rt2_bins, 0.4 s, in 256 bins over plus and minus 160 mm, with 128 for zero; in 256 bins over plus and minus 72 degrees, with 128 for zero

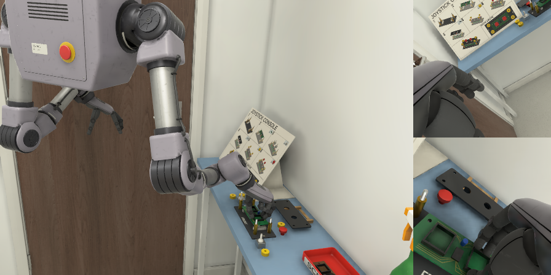R 308 -457 846, 0 -3 -100, 60 -80 2, 27, tips 15 26 124, 22 68 126, 5 68 126, -12 43 57, -28 40 51. L 320 190 1019, 0 0 -100, -70 72 0, 96, tips 15 12 123, 26 -105 124, 5 -106 125, -16 -106 122, -40 -102 103. Base. Camera -721 -684 1484, 87 37 -34, 41 -91 6

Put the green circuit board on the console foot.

0 129 128 126 130 126 128 224 128 128 128 128 128 128 128 128 128 128 128 128 128 128 128 128 128 128 128 128 128 0 128 128 128 128 128 128 128 128 128 128 128 128 128 128 128 128 128 128
